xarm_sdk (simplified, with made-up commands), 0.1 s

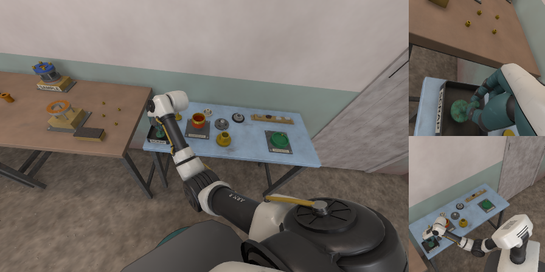R 632 -131 79, 0 1 -100, 86 50 0, 0, tips 16 36 124, 17 57 126, 7 45 63, -10 43 56, -22 42 51. Base. Head -30 45. Camera 137 -43 655, 49 -35 -80, -49 -87 8
arm.set_servo_cartesian([632.4, -131.3, 79.2, 180.0, -0.4, 120.3])
arm.set_gripper_position(0)
arm.move_thumb(16.0, 36.3, 123.9)
arm.move_index(16.6, 57.2, 125.5)
arm.move_middle(6.7, 44.8, 62.7)
arm.move_ring(-9.7, 43.3, 55.7)
arm.move_little(-22.0, 41.6, 50.6)
base.move(0.0, 0.0, 0.0)
head.move(-30.1, 45.1)

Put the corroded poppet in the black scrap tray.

arm.set_servo_cartesian([632.4, -131.6, 75.4, 180.0, -0.3, 120.3])
arm.set_gripper_position(3)
arm.move_thumb(18.3, 52.2, 117.9)
arm.move_index(18.9, 41.2, 119.1)
arm.move_middle(6.7, 44.9, 62.6)
arm.move_ring(-9.8, 43.5, 55.6)
arm.move_little(-21.7, 41.7, 50.5)
base.move(0.1, 0.0, 0.0)
